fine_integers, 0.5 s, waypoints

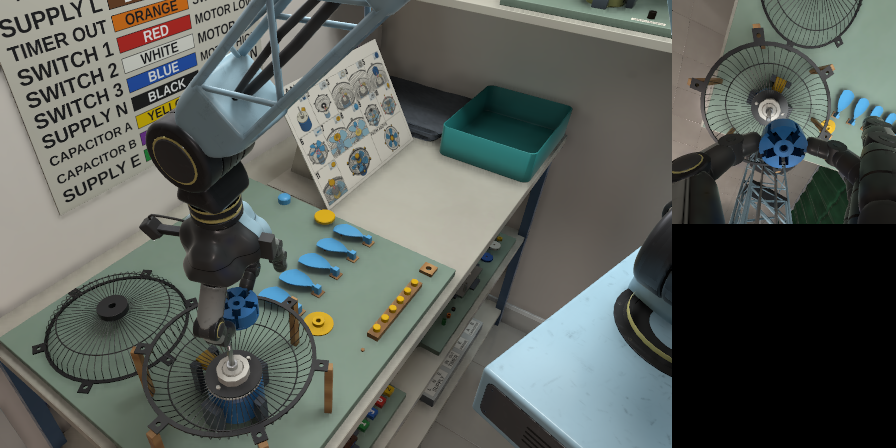R 466 382 218, 6 -7 -100, 62 -78 9, 51, tips 0 -39 165, 30 108 170, 0 35 163, -30 95 176. Base. Camera -1 584 763, 61 -49 -63, -61 -79 2
46634,38164,21827,28884,10049,547,5134,0,-3919,16488,3035,10796,17032,0,3545,16318,-3034,9488,17601,0,0,0

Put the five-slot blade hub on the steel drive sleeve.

46099,40551,18277,29276,8952,408,3670,0,-2244,15829,3034,10818,17048,0,1446,15719,-3034,9467,17609,20,5,1
